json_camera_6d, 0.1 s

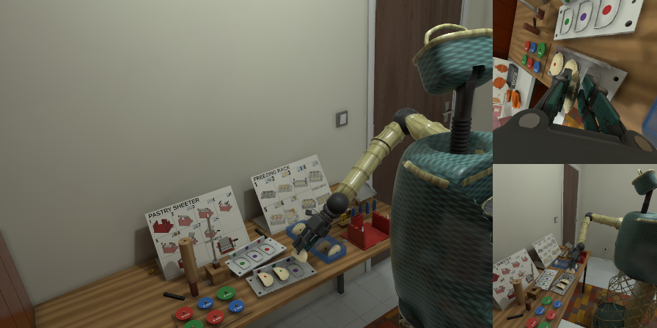R 222 338 1537, -62 78 14, 67 43 60, 22. Base. Camera 1046, -11 -92 -39
{"arm": {"position": [0.222, 0.338, 1.537], "rotation": [-0.407, -0.466, 0.786, 0.675, 0.426, 0.603], "gripper": 0.022}, "base": [0.000, 0.000, 0.000]}

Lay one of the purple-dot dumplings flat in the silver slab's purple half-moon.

{"arm": {"position": [0.213, 0.360, 1.527], "rotation": [-0.309, -0.486, 0.817, 0.673, 0.496, 0.549], "gripper": 0.020}, "base": [0.000, 0.000, 0.000]}
